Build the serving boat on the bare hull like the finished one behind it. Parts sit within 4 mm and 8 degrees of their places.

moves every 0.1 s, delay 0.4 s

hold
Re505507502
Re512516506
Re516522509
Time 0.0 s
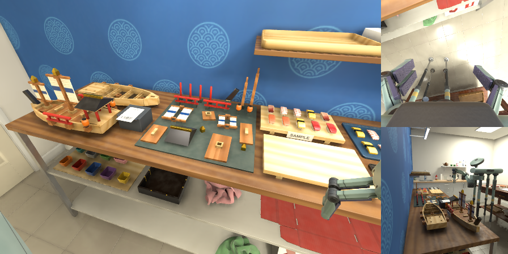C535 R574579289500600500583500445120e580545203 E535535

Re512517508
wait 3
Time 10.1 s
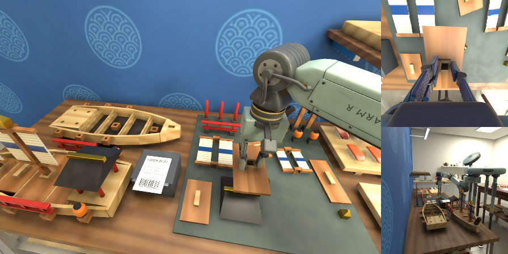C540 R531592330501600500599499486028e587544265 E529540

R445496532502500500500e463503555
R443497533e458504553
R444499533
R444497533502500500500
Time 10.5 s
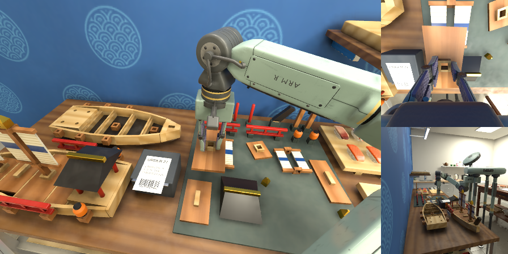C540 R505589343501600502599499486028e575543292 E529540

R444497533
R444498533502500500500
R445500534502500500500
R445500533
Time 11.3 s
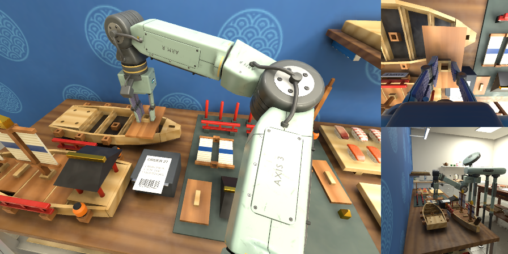C540 R456587371502600504599499486028e528543325 E529540

R465518521
R478523514
R492522508
R499518504
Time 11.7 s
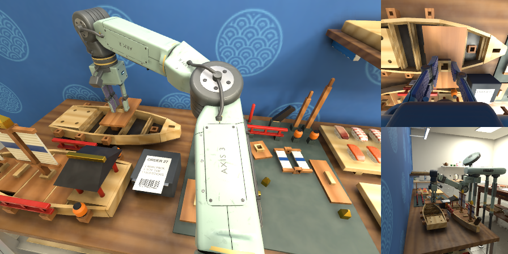C540 R432588383501600504599500486028e499548329 E529540

R501512501
R501508500
hold
hold
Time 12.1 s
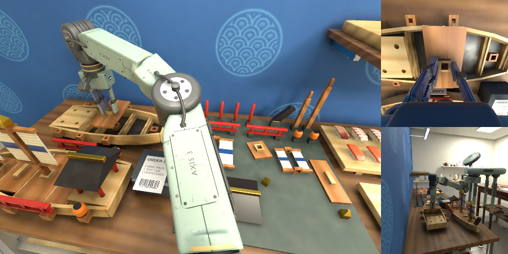C540 R423597388501600505599500486028e492553330 E529540

R500500501
hold
hold
hold
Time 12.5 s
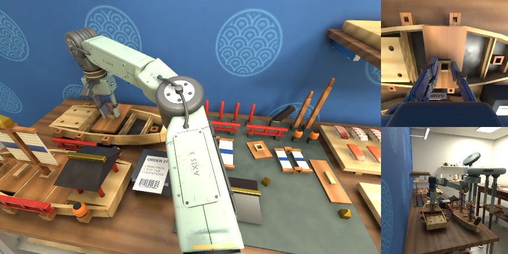C540 R423600388501600505599500486028e493554330 E529540

R500501498
R500502496
hold
R501501500
R501502500
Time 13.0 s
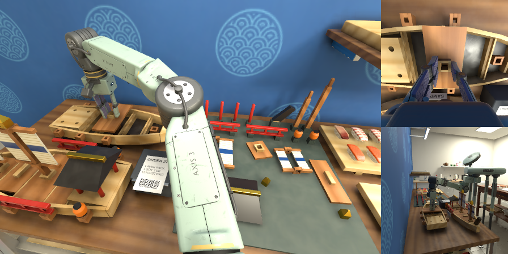C540 R423600388501600505599500486028e493554330 E529540

R500504500
R500504499
R500504498
R500505499
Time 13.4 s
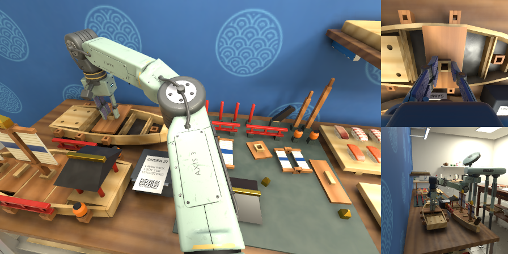C540 R423600387501600505599500486028e494554331 E529540

R499505500
R499504500
R500502500
R500501500
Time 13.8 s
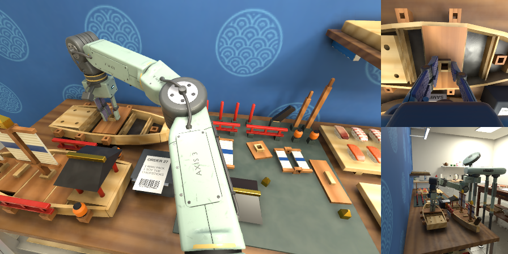C540 R423602387501600505599500486028e495555331 E529540

hold
hold
hold
R500503500
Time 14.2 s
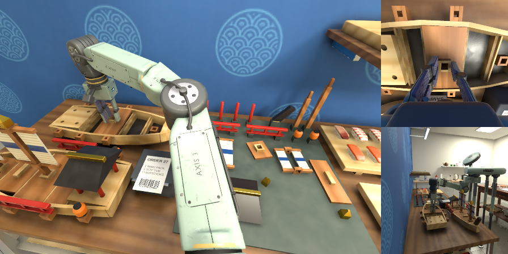C540 R423604387501600505599500486028e495556331 E529540

R500506500499499500500
R501507501497500500500
R501506501495500500500
R500504501
hold
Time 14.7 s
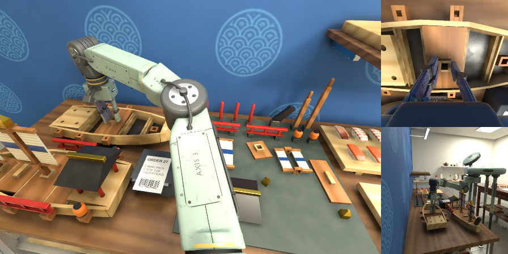C540 R423605387501600505599500486028e495556331 E529540

hold
R500501500500500500511
hold
R500501500
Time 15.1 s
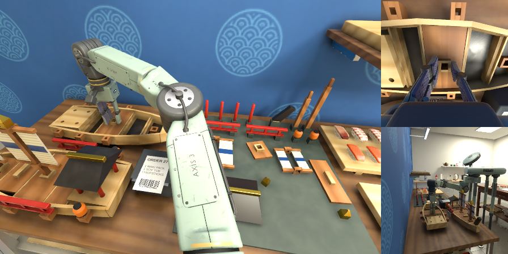C540 R423607387500600500599500486028e493558332 E529540

hold
hold
hold
R500496500
R500489500
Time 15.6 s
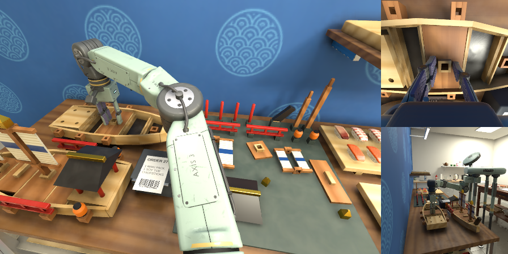C540 R423607387500600500599500486039e493558332 E529540

R502483499500502500491
R506478498500506500500
R517479495500510500500
R531483490500514500500
R543488486500517500500
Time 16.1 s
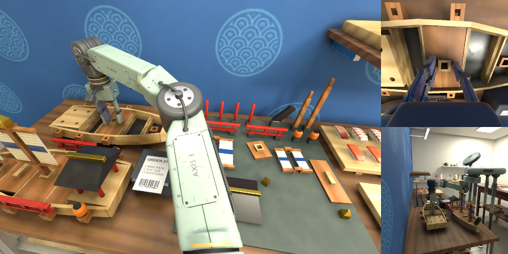C540 R423604387501600500599499486039e492556331 E529540

R550493484500520500500
R554498482500523500500e560485489
R553499481499523500500
R554500481500524500500
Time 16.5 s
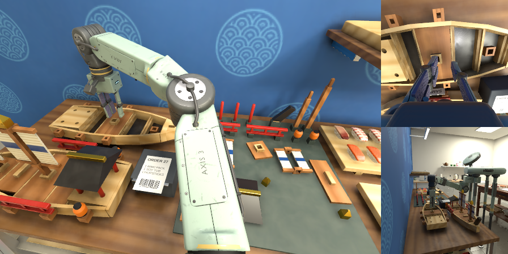C540 R433596384500600501595500469030e507550330 E529540

R553500482501525500500e555501481
R552500482501525501500e552505480
R552500482502526501500e549501475
R550499481502526500500e546506475
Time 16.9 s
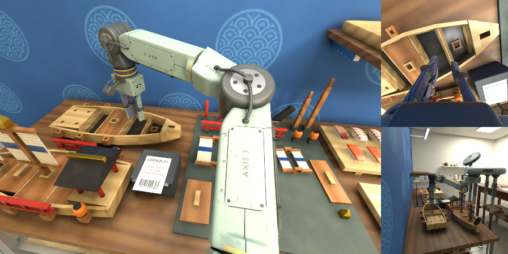C540 R456595377501600501580500440030e532545324 E529540

R550499481503526501500e545508472
R548500482503525501500
R548500482503525501500
R548500481503526502500
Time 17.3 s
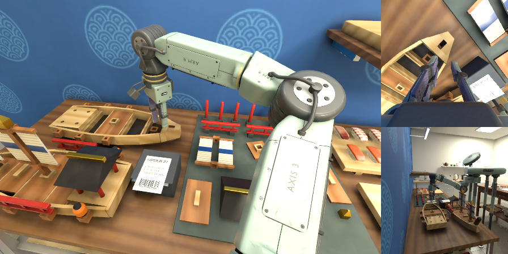C540 R478594369500600505552504414030e554546314 E529540

R546501481503525503500
R546501480502525503500
R547501479502526503500
R545502479503525503500
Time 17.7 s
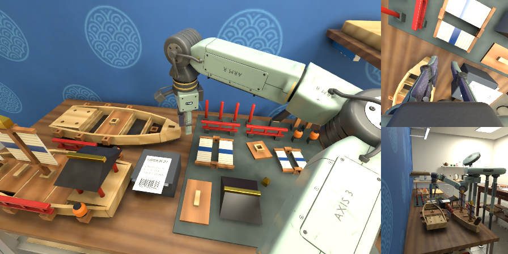C540 R500594362501599511515510402030e572546299 E529540

R546502479503525503500
R547502479502526504500
R546503479501525504500
R546504479500525504500
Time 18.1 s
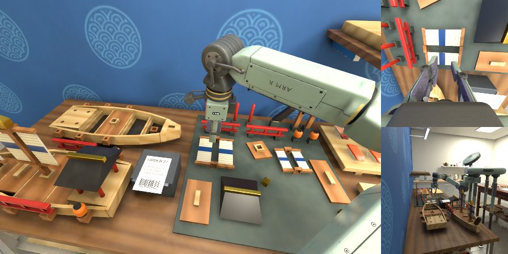C540 R520595353501599515477514404030e584547279 E529540

R548504479500525504500
R549504479500525504500
R549504480500524504500
R550504481500524504500
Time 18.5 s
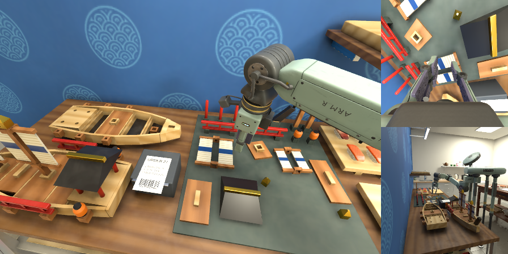C540 R540596344501598518442515420030e591549258 E529540

R553504483500524504500
R553505487500523503500
R554506489500523503500
R555509492500522503500
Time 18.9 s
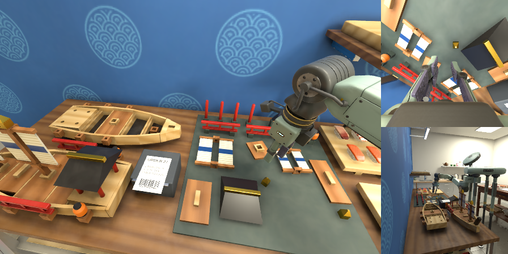C540 R562598336501598518415510447030e593553239 E529540

R552512497500520503500
R544515501500517502500
R530517503500513501500
R516516503500509501500
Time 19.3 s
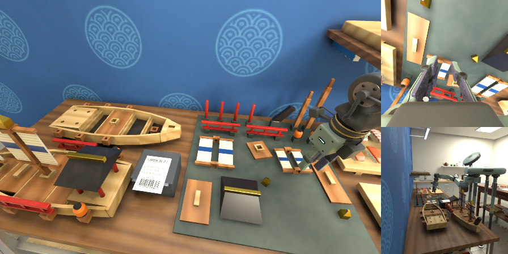C540 R585600330501598518402504480030e593556230 E529540

R507513503500506500500
R503509503500503500500
R500504502
hold
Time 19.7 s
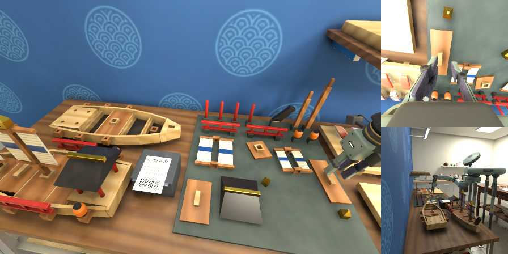C540 R602607331501599517400500503030e594559231 E529540

hold
hold
hold
R501504500
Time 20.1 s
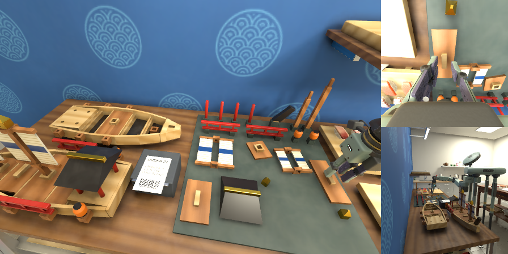C540 R603610332501599517400500507030e594560232 E529540

R501508501
R501511502
R501512503
R500510502
R500506501
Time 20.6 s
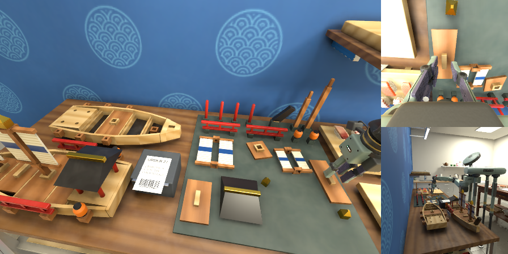C540 R603612332501599517400500507030e595561232 E529540

R500502500
hold
R500500500500500500470
hold
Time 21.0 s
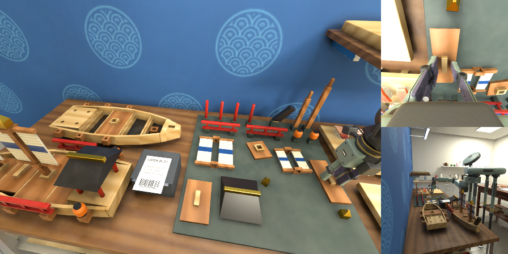C540 R603616332501599517400500507030e595563232 E529540

hold
hold
hold
hold
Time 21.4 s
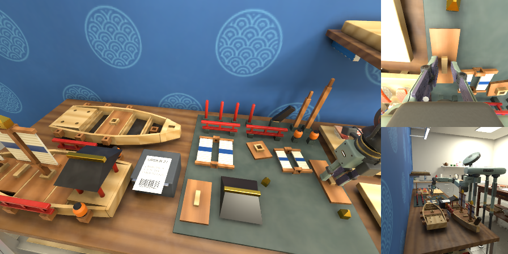C540 R603616333501599517400500507023e595563232 E529540

hold
hold
R500493500
R499485500
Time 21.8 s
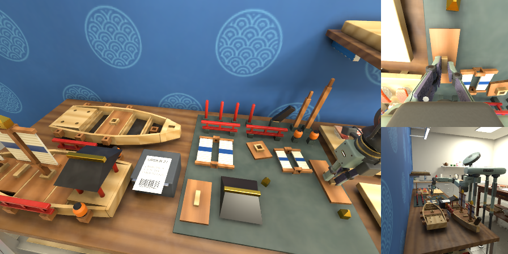C540 R603616333501599517400500507013e595563232 E529540

R494478499
R485475498
R470475497
R457479498
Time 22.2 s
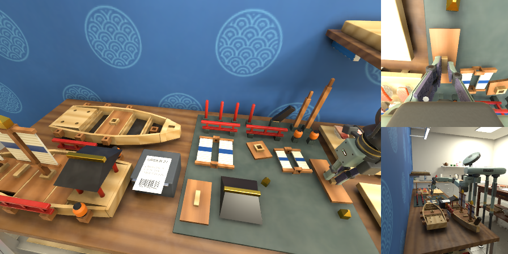C540 R603613333501599517400500507013e595561232 E529540

R447483502
R440486507
R439489512500500501500e498487520
R438490515e503499530
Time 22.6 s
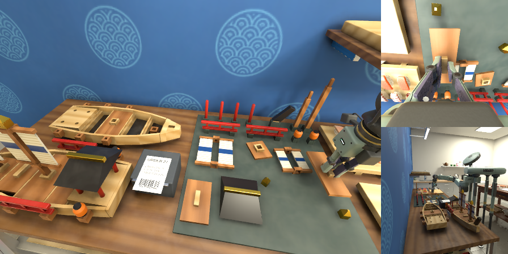C540 R591602331501598517400500507013e593555231 E529540

R441490517500501501500e503500537
R440490520e501499545
R441491521501501500500e497498550
R441492523e493496552
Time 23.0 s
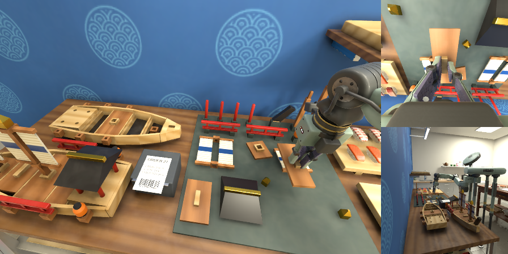C540 R565597335501598517400500507013e592549240 E529540

R443492523e489499556
R443492522e484496555
R441492523501501501500e479500559
R441493523e474499557
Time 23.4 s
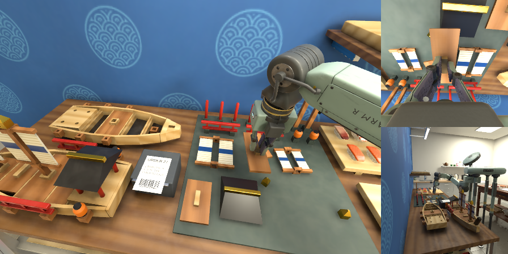C540 R539593344502598518400500509013e590548261 E529540

R441494523e468492552
R442494521501501500500e465495550
R442494520e462502550
R442496520e458499544
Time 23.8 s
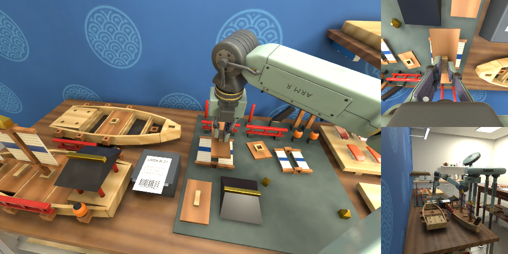C540 R510589355502598518400500510013e581547286 E529540

R441497520501501500500e454493538
R440496519
R439496519
R440498518502500501500
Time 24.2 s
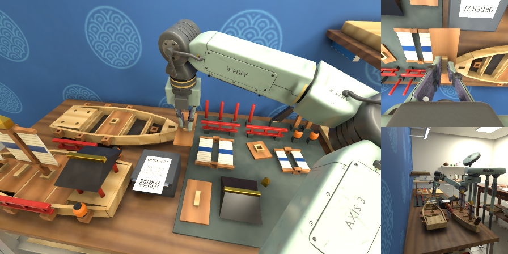C540 R487588362502598518401500511013e563545307 E529540

R439498519502501501500
R440498519502501500500
R440499520
R441500521
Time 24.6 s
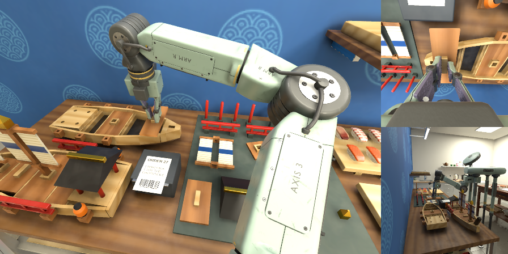C540 R461587370503598519401500512013e540542320 E529540

R442501522502500501500
R442502523
R445506523502501500500
R449511522
